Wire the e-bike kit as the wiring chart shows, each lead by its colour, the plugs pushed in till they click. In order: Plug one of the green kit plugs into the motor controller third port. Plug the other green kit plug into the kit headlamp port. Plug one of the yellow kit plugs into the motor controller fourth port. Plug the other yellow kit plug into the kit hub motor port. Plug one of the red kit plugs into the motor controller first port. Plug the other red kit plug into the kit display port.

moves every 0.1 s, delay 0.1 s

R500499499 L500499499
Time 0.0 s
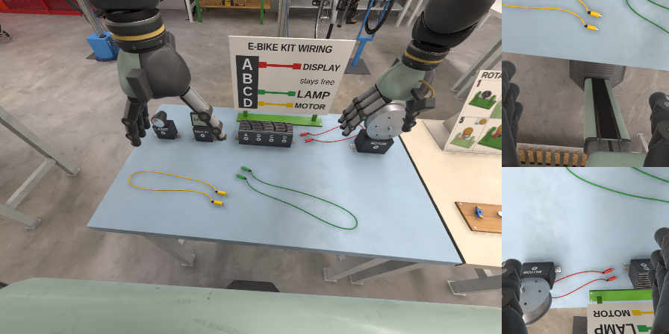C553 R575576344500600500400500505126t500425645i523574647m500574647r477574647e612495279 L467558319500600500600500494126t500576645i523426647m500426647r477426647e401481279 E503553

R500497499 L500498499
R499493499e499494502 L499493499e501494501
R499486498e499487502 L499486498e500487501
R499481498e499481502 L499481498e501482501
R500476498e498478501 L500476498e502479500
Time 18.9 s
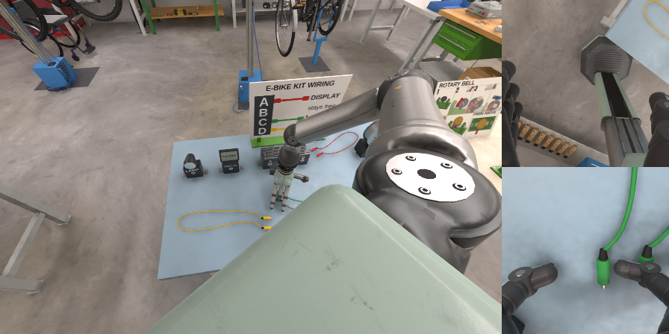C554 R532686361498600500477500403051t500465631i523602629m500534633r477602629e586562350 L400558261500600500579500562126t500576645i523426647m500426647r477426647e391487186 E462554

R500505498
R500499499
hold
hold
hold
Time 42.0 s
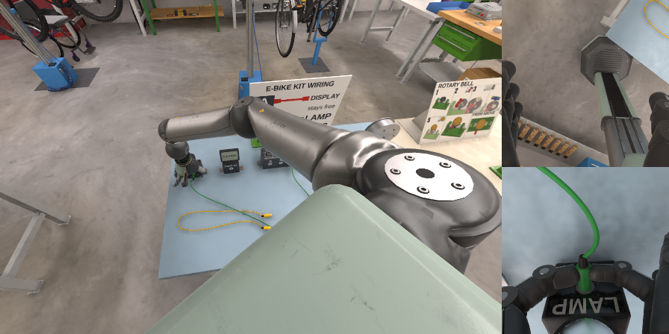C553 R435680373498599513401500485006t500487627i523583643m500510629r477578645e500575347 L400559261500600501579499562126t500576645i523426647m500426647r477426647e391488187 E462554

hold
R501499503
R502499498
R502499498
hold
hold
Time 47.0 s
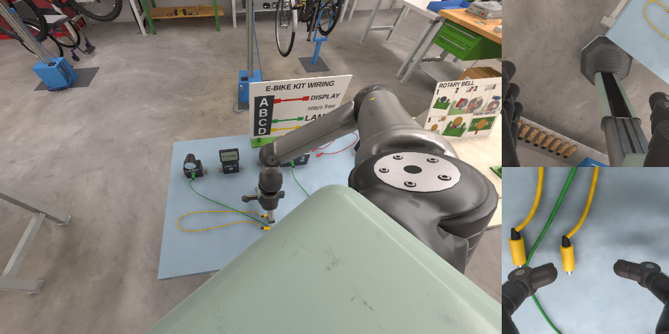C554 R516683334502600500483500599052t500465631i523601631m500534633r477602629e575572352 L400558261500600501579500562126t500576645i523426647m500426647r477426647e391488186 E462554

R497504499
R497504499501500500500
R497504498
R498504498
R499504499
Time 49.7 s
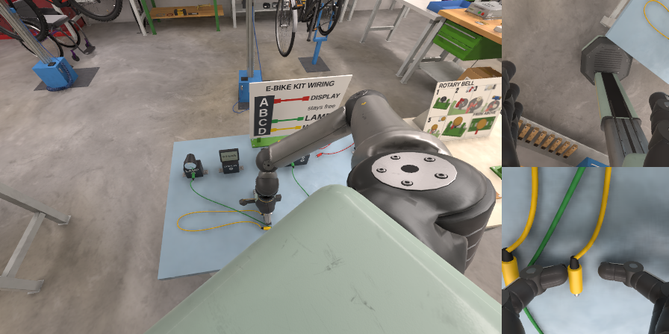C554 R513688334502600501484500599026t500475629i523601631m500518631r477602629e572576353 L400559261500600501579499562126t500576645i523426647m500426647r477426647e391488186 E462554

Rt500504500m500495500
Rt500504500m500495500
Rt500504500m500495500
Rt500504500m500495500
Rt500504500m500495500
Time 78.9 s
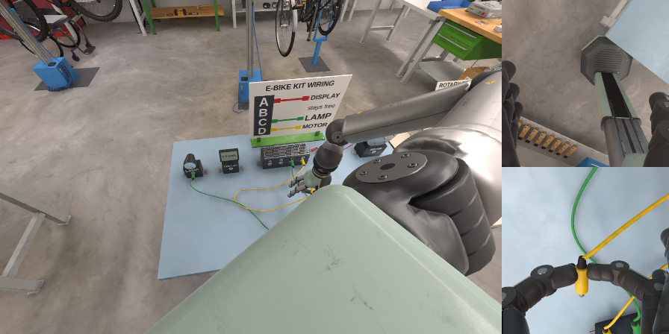C554 R559669346501600500402501520006t500484628i523579645m500508630r477578645e611547329 L400558261500600500579500562126t500576645i523426647m500426647r477426647e390487186 E462554

hold
hold
B500496497
B500485490
B500471482
B500459475
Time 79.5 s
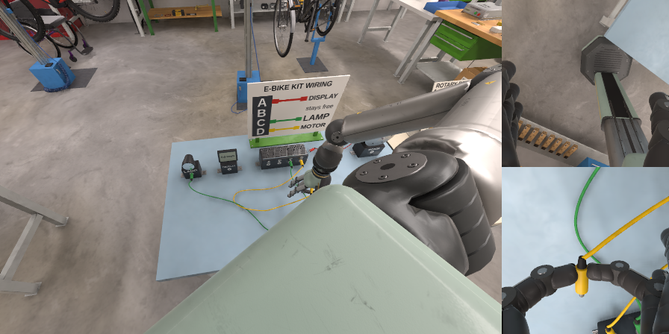C553 R559669347501600500402501520006t500484628i523579645m500508630r477578645e614547330 L400558261500600501579499562126t500576645i523426647m500426647r477426647e392488188 E462554

B499452470
B499449467
R502500499500499501500 B499451469
B500458473
B500469480
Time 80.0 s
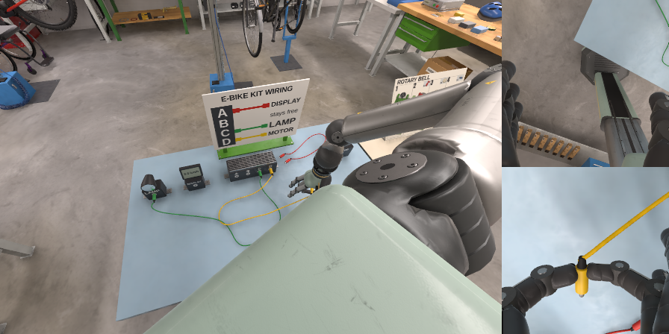C554 R558670346500600500402500520006t500484628i523579645m500508630r477578645e610547327 L400558260500600500579500562126t500576645i523426647m500426647r477426647e389487184 E462554

B500483488
hold
hold
hold
hold
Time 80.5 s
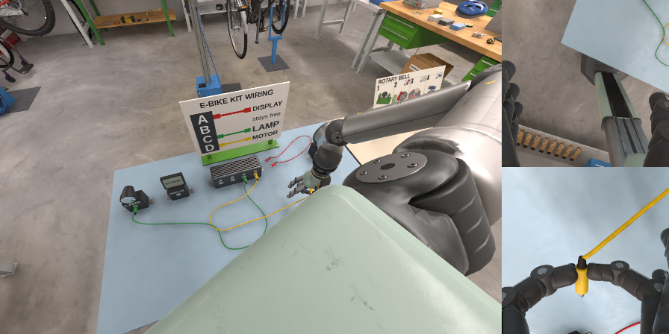C554 R558669346500600500402500519006t500484628i523579645m500508630r477578645e611547329 L399558260500600501579499562126t500576645i523426647m500426647r477426647e390488185 E462554

hold
hold
hold
hold
hold
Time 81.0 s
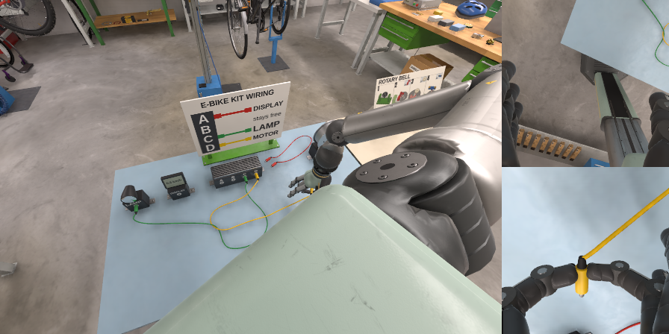C554 R558669346500600500402500519006t500484628i523579645m500508630r477578645e611547329 L400558261500600500579500562126t500576645i523426647m500426647r477426647e390487186 E462554

hold
hold
hold
hold
hold
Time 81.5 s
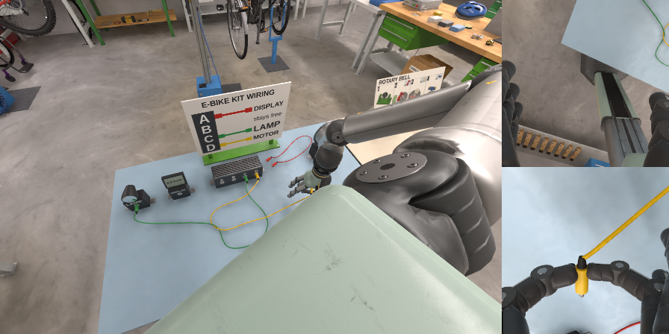C553 R559669346500600500402500519006t500484628i523579645m500508630r477578645e611547329 L400558261500600501579499562126t500576645i523426647m500426647r477426647e391487186 E462554

R504499502501498500500
R509499507502495501500
R517500514504491502500
R525500522505488503500
R533501530506486503500
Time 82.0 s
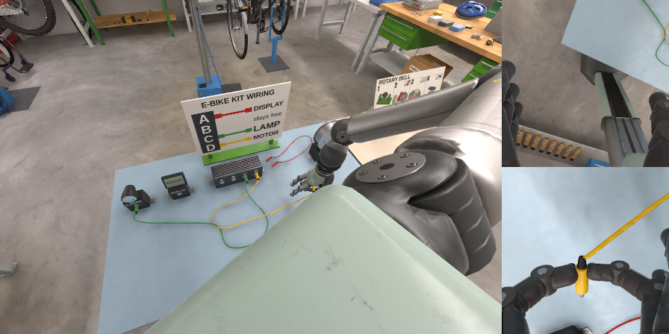C554 R563669350499600503401498512006t500484628i523579645m500508630r477578645e613545327 L400558261500600500579500562126t500576645i523426647m500426647r477426647e391487186 E462554

R538502535507484504500
R540505537507483505500
R539509539506484505500
R537515540506484505500
R534518539506484505500
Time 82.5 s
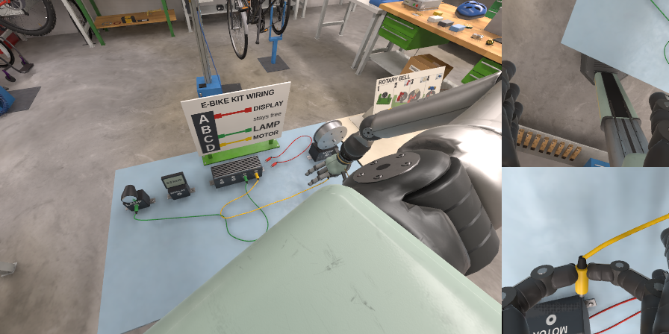C553 R582672370489599513402491481006t500485628i523579645m500508630r477578645e614539324 L400558261500600501579499562126t500576645i523426647m500426647r477426647e390488186 E462554

R529517536505487505500
R521514531504491504500
R512509522502494502500
R504505513
R500501506
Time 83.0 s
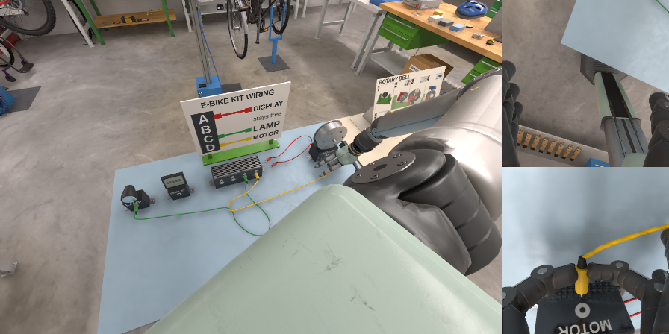C554 R596681388477596515410485460006t500485628i523579645m500508631r477578645e610550329 L400558261500600500579500562126t500576645i523426647m500426647r477426647e390488186 E462554

hold
R500498499501500499500
hold
hold
hold
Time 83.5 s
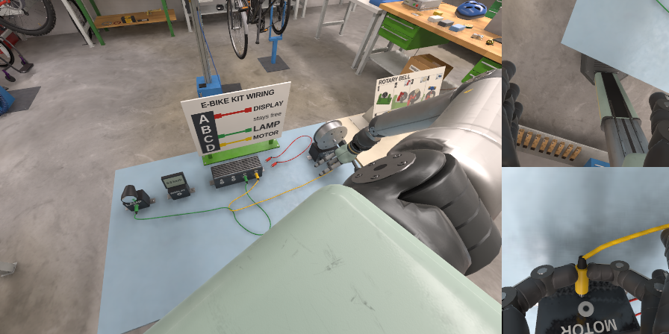C554 R596682391478596516410486459006t500485628i523579645m500508631r477578645e610552330 L400558261500600500579500562126t500576645i523426647m500426647r477426647e390488186 E462554

hold
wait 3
R499498501500499500500
R497498503
R496498504499499500500
R496497505499498500500
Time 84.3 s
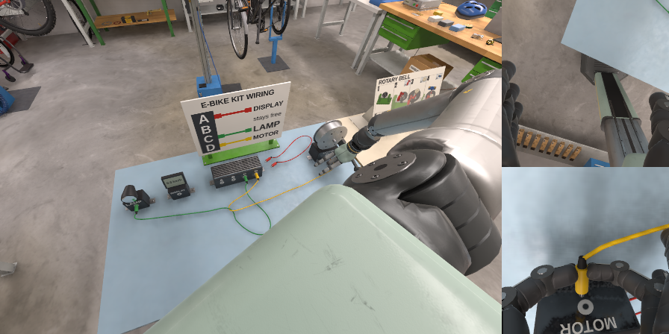C554 R595681392478596516410486459006t500485628i523579645m500508631r477578645e610552331 L400558261500600500579500562126t500576645i523426647m500426647r477426647e390488186 E462554

R496497506
R496498506
R497499504499500499500
R498499504
R498499504
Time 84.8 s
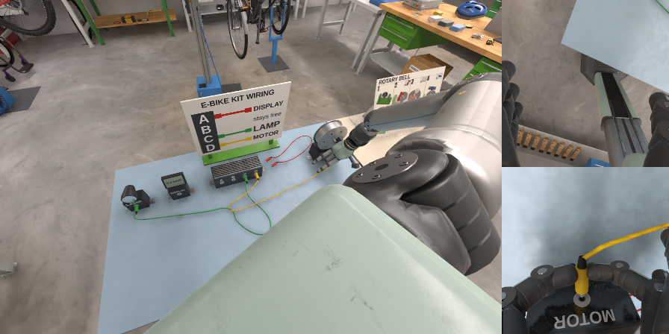C554 R593681395478597514411486457006t500485628i523579645m500508631r477578645e608554332 L400558261500600500579500562126t500576645i523426647m500426647r477426647e390488186 E462554

R498498504
R499497503501500501500
R499496503502500501500
R499495503504500501500
R499493503505501502500
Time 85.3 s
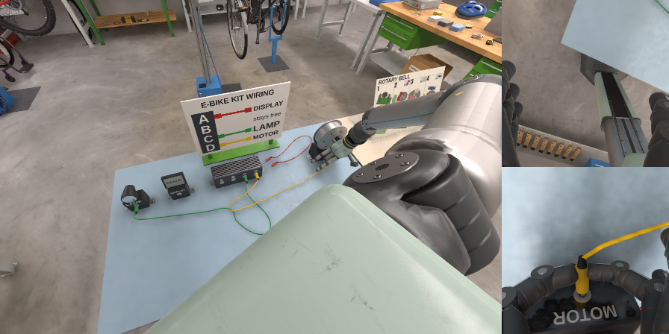C554 R593681397478596514411486457006t500485628i523579645m500508631r477578645e608555333 L400558261500600501579500562126t500576645i523426647m500426647r477426647e390488186 E462554

R498492503504501502500
R498493504503500502500
R498495504503500501500
hold
hold
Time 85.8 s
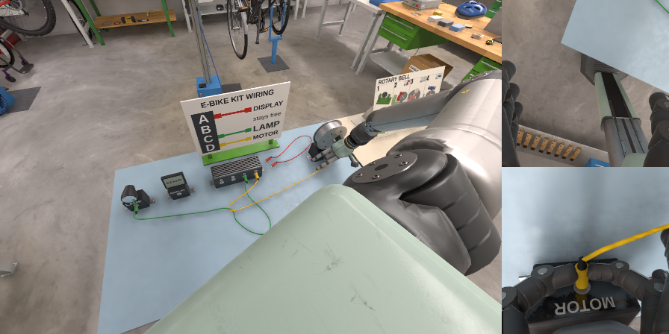C553 R592679397476595519411486457006t500485629i523579645m500508631r477578645e609553331 L400558261500600500579500562126t500576645i523426647m500426647r477426647e390488186 E462554

R497497505
R495498508
R494498511
R494497512
R495496511
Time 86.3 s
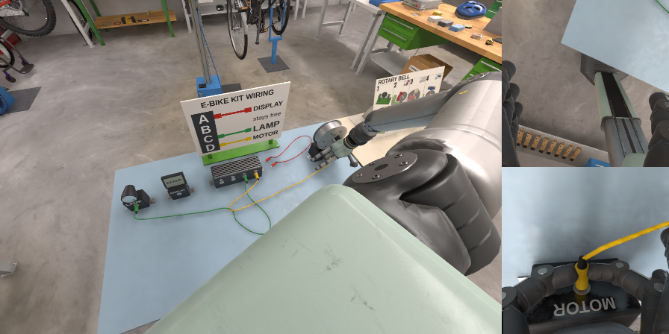C553 R592680399476595519411486457006t500485628i523579645m500508631r477578645e608554333 L400558261500600501579500562126t500576645i523426647m500426647r477426647e390488187 E462554

hold
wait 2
R496497507
R498498502
R501498498
R501498497
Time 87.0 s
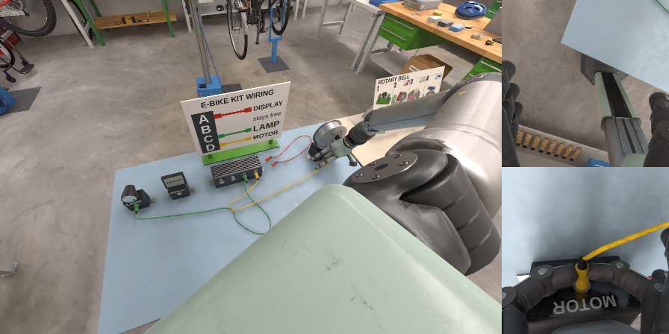C553 R592679399476595520411486457006t500485628i523579645m500508631r477578645e608554333 L400558261500600501579500562126t500576645i523426647m500426647r477426647e390488187 E462554

hold
R500498498
hold
hold
hold
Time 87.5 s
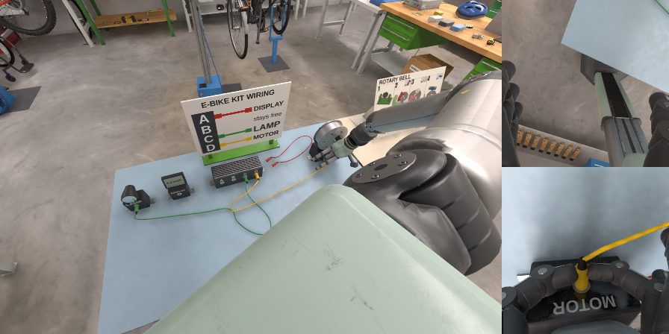C554 R592679398476595520411486457006t500485629i523579645m500508631r477578645e609553331 L400558261500600500579500562126t500576645i523426647m500426647r477426647e390488186 E462554

R500499499t500512494i500499500m500481488
Rt500504498i500499500m500493497
R500498499t500499500i500501500m500499500
Ri500501500m500500499
Rt500499499m500500499
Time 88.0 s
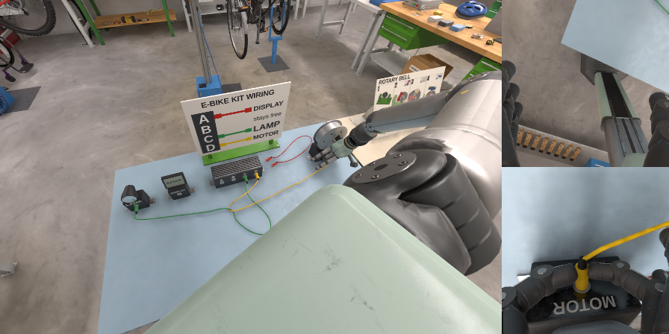C554 R592679398476595520411486457008t500484629i523578645m500509632r477578645e609553331 L400558261500600501579500562126t500576645i523426647m500426647r477426647e390488186 E462554

Rt500499499m500500499
R501495497t500497499m500502499
R503490494t500493501i500508496m500508499r500508496
R504486487t500491501i500513492m500513499r500516491
R503484479t500490501i500517489m500513500r500517491
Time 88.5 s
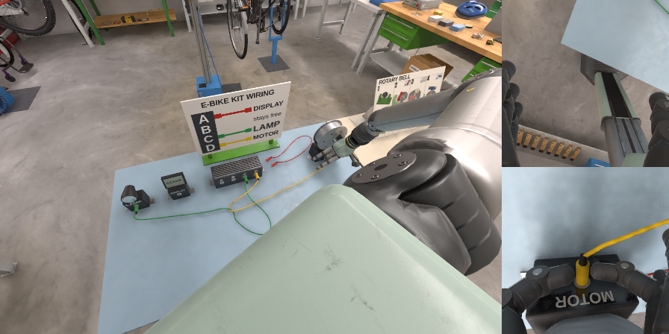C554 R593677397476595521411486457017t500479629i523582644m500514631r477581644e610551330 L400558261500600500579500562126t500576645i523426647m500426647r477426647e390488186 E462554

R497486470500499500500t500489500i500516489m500512500r500516490
R488490465499497500500t500488503i500511492m500511500r500511492e508482488
R476492466499490499500t500490505i500507494m500510502e507488489
R466493469498481498500t500494504r500504497e502493496
R459496475498473496500t500498501i500504496e497500504
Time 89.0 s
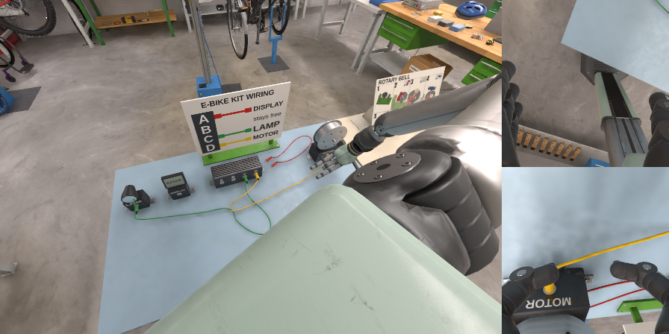C553 R588672383475595518414487451047t500466631i523600632m500530631r477600631e614541324 L400558261500600500579500562126t500576645i523426647m500426647r477426647e390488186 E462554

R456498481498467495500t500501499i500504496e494510509
R453499488498465495500i500504496r500502498
R452499493499464494500t500501499i500504496
R452499499500464494500i500504496
R452500505501464494500i500504496
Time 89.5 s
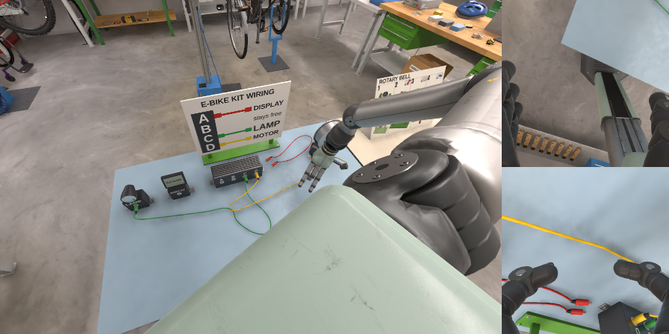C554 R564670373479598502456492410051t500465632i523598633m500534633r477601631e611546329 L400558261500600500579500562126t500576645i523426647m500426647r477426647e391487186 E462554

R453504512502464494500
R455508518502464494500e463540528
R459513523503464494500
R464516527505465495500i500504496
R473517525505469496500
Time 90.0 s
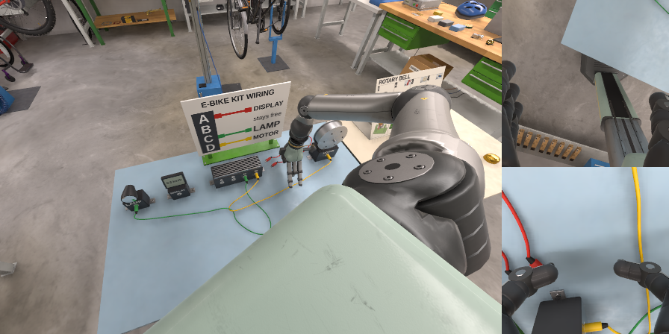C554 R538675383493600495529497404051t500465631i523598633m500534633r477601631e595566343 L400558261500600500579500562126t500576645i523426647m500426647r477426647e391487186 E462554

R482514522504474497500
R491510513503483498500
R495506506502491499500i500504496
R499502502
hold
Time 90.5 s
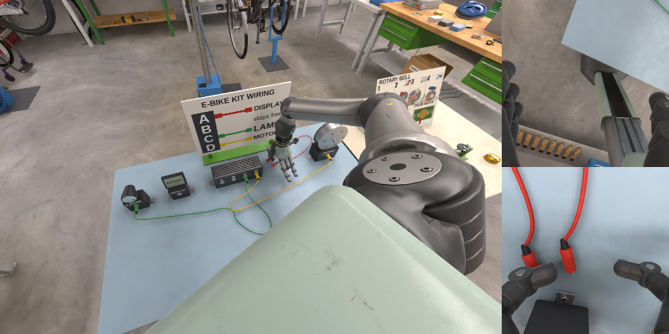C554 R531682391498600498560500420051t500465631i523598633m500534633r477601631e581575349 L400558260500600501579500562126t500576645i523426647m500426647r477426647e391487185 E462554

R500499499501500500500
Ri500504496
hold
R501501499500498500500
R501503500500497500500
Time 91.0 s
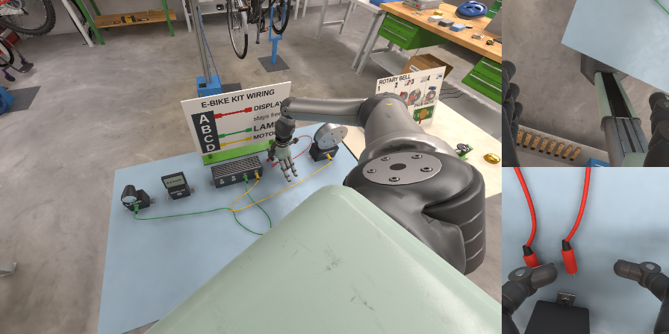C554 R531682392498600499561501420051t500465631i523597634m500534633r477601631e581575349 L400558260500600500579500562126t500576645i523426647m500426647r477426647e391487185 E462554

R501504500500496500500
R502504500500496500500i500504497
R502504500501497500500
R501504500
R501504499i500504496
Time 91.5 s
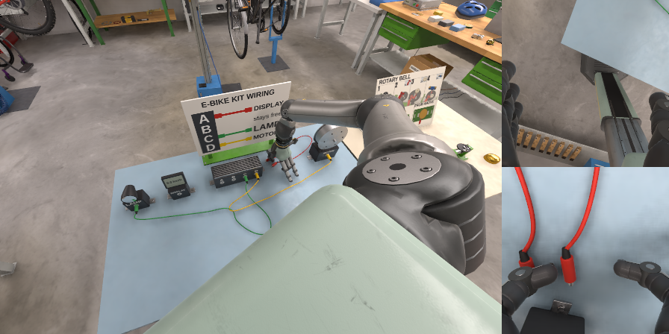C554 R532685392498600499566501425051t500465631i523599632m500534633r477601631e580576349 L400558260500600500579500562126t500576645i523426647m500426647r477426647e391487185 E462554

R501505499
R500505499i500504497
R500499499
hold
Ri500501499
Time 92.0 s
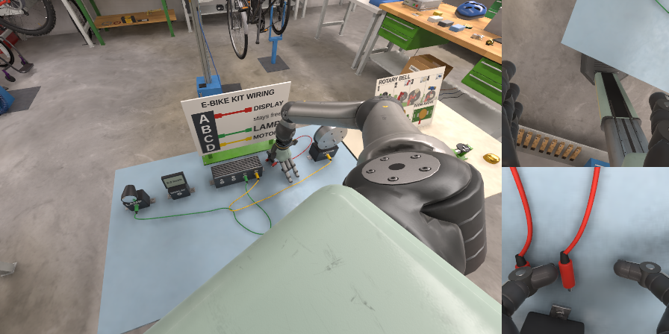C553 R532686393498600500566501425051t500465631i523602630m500534633r477601631e580577349 L400558261500600501579499562126t500576645i523426647m500426647r477426647e391487186 E462554

R500499499
hold
hold
Rt500501499m500499499r500502498
R500500499t500504498m500495498
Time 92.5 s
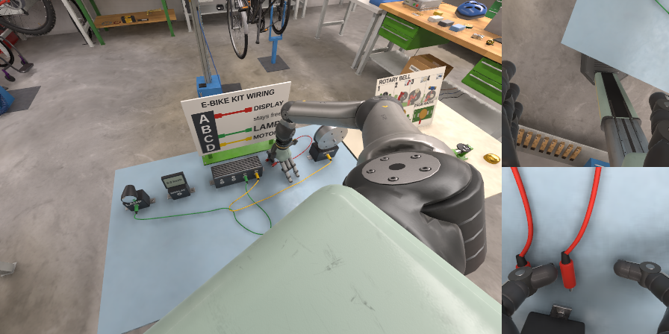C554 R532686393498600500566501425051t500465631i523602629m500534633r477601631e580577349 L400558260500600500579500562126t500576645i523426647m500426647r477426647e391487186 E462554

Rt500505498
Rm500495499
R501501498m500496499
Rm500495500
Rt500503500m500495500
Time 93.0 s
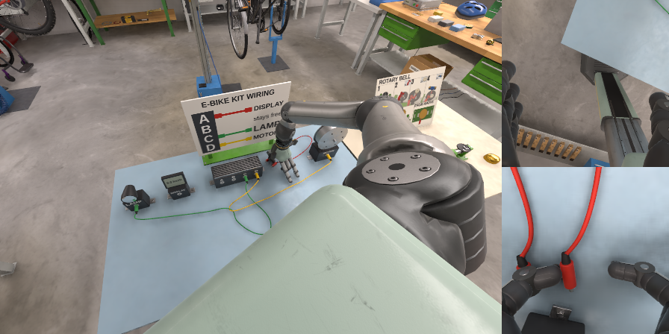C554 R532686393498600500566501425041t500470629i523602629m500528631r477600631e579577349 L400558260500600501579500562126t500576645i523426647m500426647r477426647e391487186 E462554

R500501499t500506500m500495500
R500501499499500499500m500495500
R500501499m500495500
Rt500503500m500495500
Rt500503500m500495500
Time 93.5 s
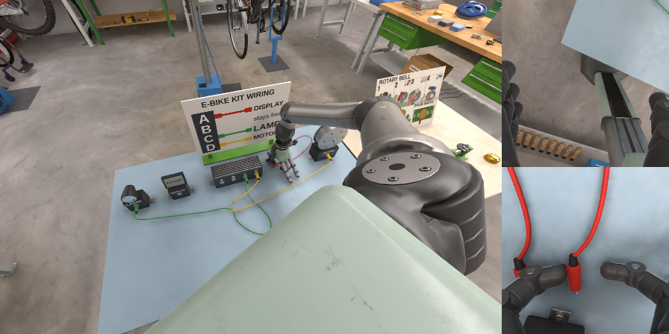C554 R532687393499600499566500425028t500475629i523602629m500520631r477600631e579577349 L400558260500600500579500562126t500576645i523426647m500426647r477426647e391487186 E462554

R500499498t500503500m500495500
Rt500504500m500495500
Rt500504500m500495500
R500500499t500504500m500495500
Rt500505500m500495500
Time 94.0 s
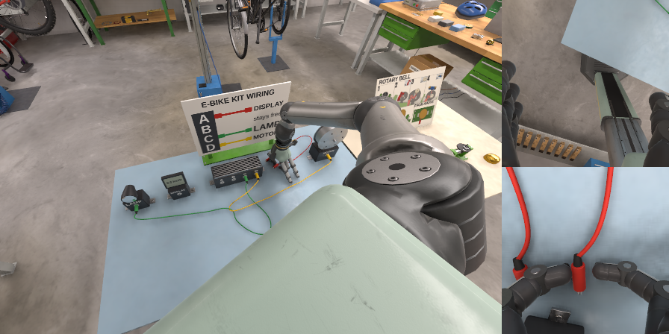C554 R532687393499600499566500425017t500479629i523602629m500513631r477600631e579577349 L400558260500600501579500562126t500576645i523426647m500426647r477426647e391487186 E462554

Rt500505500m500495500
Rt500505500m500495500
Rt500500499m500499499
Rt500505496i500497502m500491494r500501499
Rt500510493i500494505m500483488r500498502
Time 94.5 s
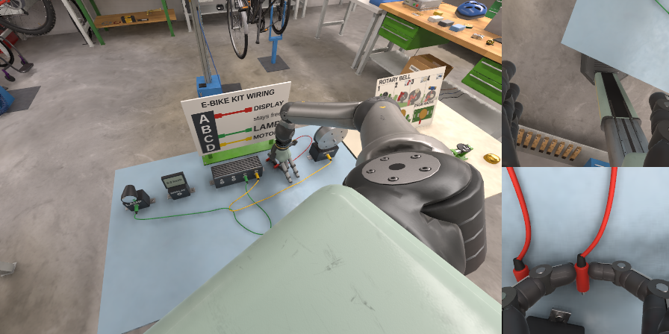C554 R532687393499600499566500425010t500482630i523602629m500510631r477600631e579577349 L400558260500600500579500562126t500576645i523426647m500426647r477426647e391487186 E462554

Rt500514491i500494505m500478484r500495504
Ri500494505m500480486r500493505
Rt500515492i500494505m500479486r500493506
Ri500494505
Ri500494505r500493505
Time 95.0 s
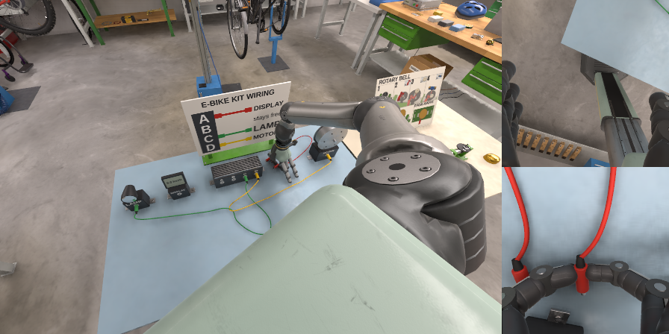C554 R533687392499600499566500425006t500484628i523597634m500507630r477596635e578578349 L400558260500600501579500562126t500576645i523426647m500426647r477426647e391487186 E462554

Ri500494505m500479485
R499499500i500493505
R499494500
R500488498r500493504
R502478493r500493504
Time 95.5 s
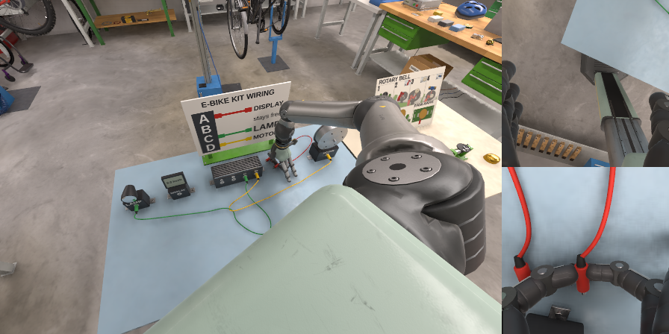C554 R532686392500600498566499425006t500485628i523591638m500508630r477592638e578577349 L400558261500600501579500562126t500576645i523426647m500426647r477426647e391487186 E462554

R505469486m500478484r500494504
R507466474501502501500r500493504
R506469464500506500500
R500478457499514500500r500499501
R492488454499522500500r500499500
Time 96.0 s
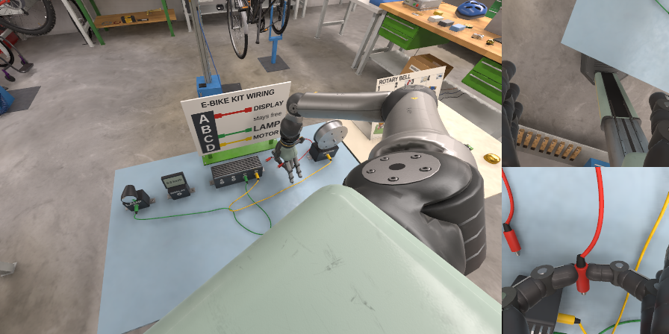C554 R534670380499600500560501420005t500485628i523587641m500508630r477581644e590568345 L400558260500600500579500562126t500576645i523426647m500426647r477426647e390487186 E462554

R483495455500529500500
R475498459500533500500r500502499
R468499463499535500500r500499500
R464499467500535500500
R461499471500535500500r500499500e471519512
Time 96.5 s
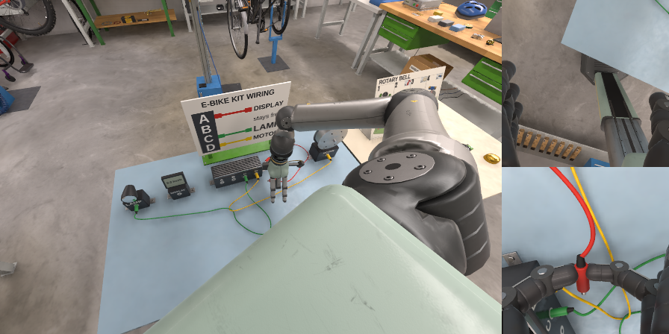C554 R522669358498600500506500400005t500485628i523587641m500508630r477582644e591569344 L400558261500600500579500562126t500576645i523426647m500426647r477426647e391487186 E462554

R457499475500536500500r500498501e463515516
R455500480500536500500e456508519
R454501483500535500500e451504519
R454504488500535500500e448501517
R453508492500535500500e445500514
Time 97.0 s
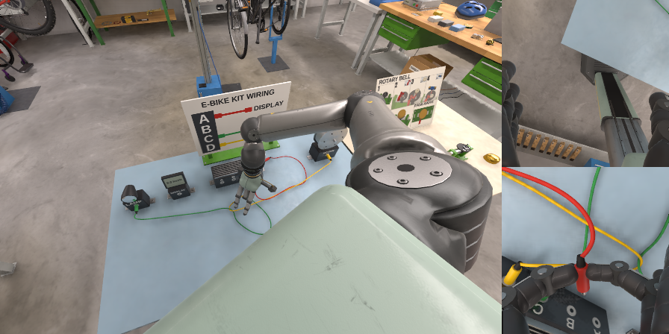C554 R498669347498600501443500418005t500485628i523587641m500508630r477579645e571576353 L400558261500600500579500562126t500576645i523426647m500426647r477426647e391487186 E462554

R455513497501534500500e445499510
R457516502501532500500e450505504
R465516508501526500500
R476514511500518501500
R487510509500509501500
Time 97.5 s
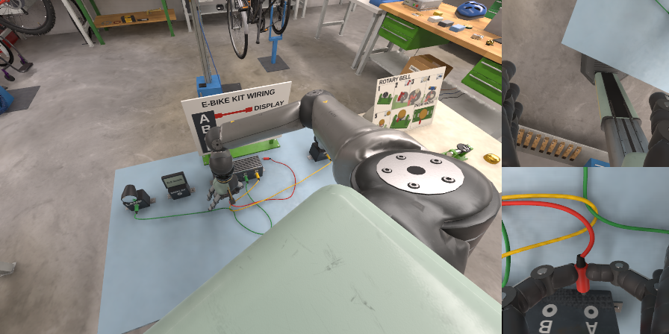C554 R476677348500600502408501462005t500485628i523587641m500508630r477579645e544578357 L400558260500600501579499562126t500576645i523426647m500426647r477426647e392487186 E462554

R496506506
R500502502
hold
hold
hold
R499499502500501500500
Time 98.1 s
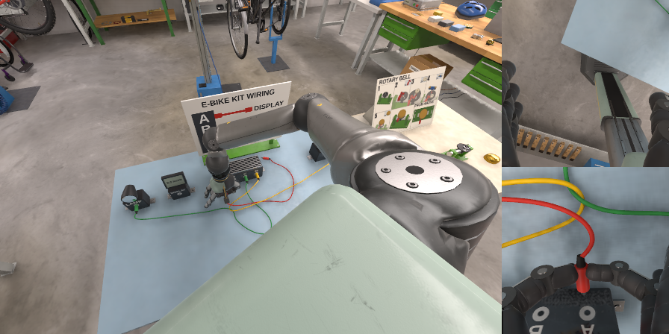C554 R473680350499600502406500466005t500485628i523587641m500508630r477579645e540580356 L400558260500600501579499562126t500576645i523426647m500426647r477426647e391487186 E462554

R498498504
R497497506
R497498507
R497498507
R497498507500501500500
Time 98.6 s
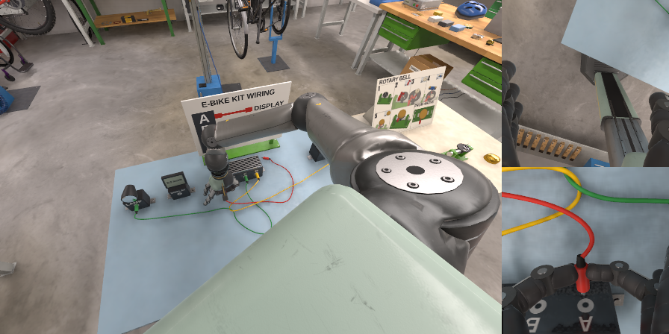C554 R472679353500600502406500467005t500485628i523587641m500508630r477579645e539580356 L400558260500600501579499562126t500576645i523426647m500426647r477426647e391487186 E462554

R498499506
R499499505
R499499505
R499499505
R499499506
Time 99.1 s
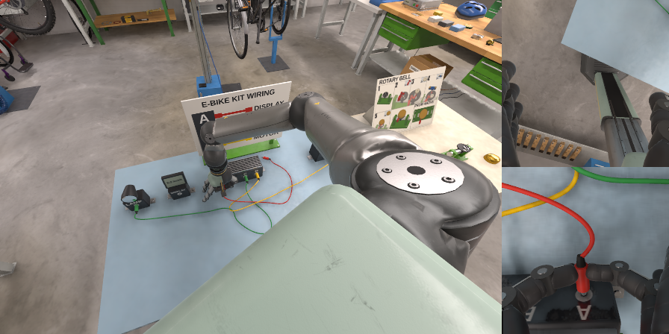C554 R470679356500600502405500468005t500485628i523587641m500508630r477579645e538579356 L400558260500600501579499562126t500576645i523426647m500426647r477426647e391487185 E462554

R498499508
R498499509
R497499510
R497499511
R497498512
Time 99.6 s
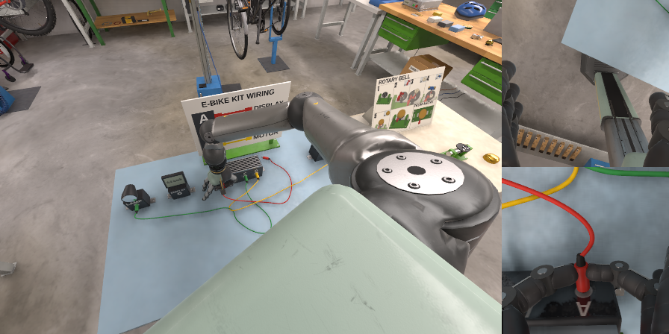C553 R469679359500600502405500468005t500485628i523587641m500508630r477579645e536579357 L400558261500600501579499562126t500576645i523426647m500426647r477426647e391487187 E462554

R498499509
R498499509
hold
hold
R500499503
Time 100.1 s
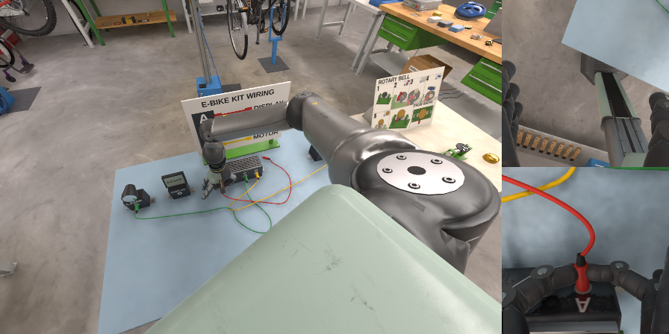C553 R469679360500600502405500468005t500485628i523587641m500508630r477579645e536579357 L400558261500600501579499562126t500576645i523426647m500426647r477426647e391487187 E462554

R501499498
R501499498
hold
hold
hold
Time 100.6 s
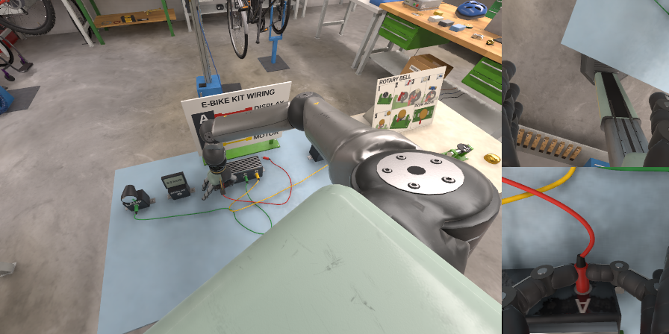C554 R470679358500600502405500468005t500485628i523587641m500507630r477579645e537579356 L400558260500600500579500562126t500576645i523426647m500426647r477426647e391487185 E462554

hold
hold
hold
Rt500507496i500501499m500488493
R500499500t500499500i500501500m500499500
Rm500500501
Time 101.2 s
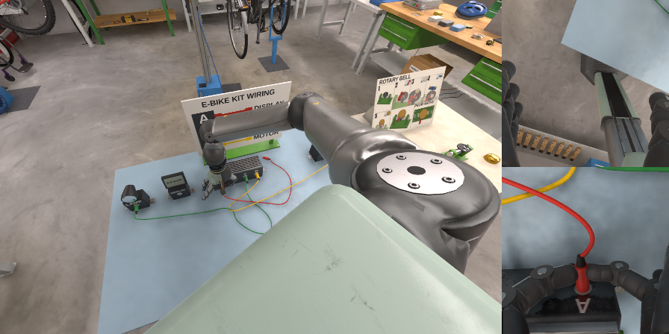C554 R470679358500600502405500468006t500484629i523586642m500508630r477579645e537579356 L400558260500600501579499562126t500576645i523426647m500426647r477426647e391487185 E462554

Ri500501499m500501500
Rt500500499
Rt500499499i500499501m500501499
R501496499t500495500m500505499r500502499
R503490496t500492500i500508494m500512499r500512493
R506485490t500490501m500514500r500517490e505491503
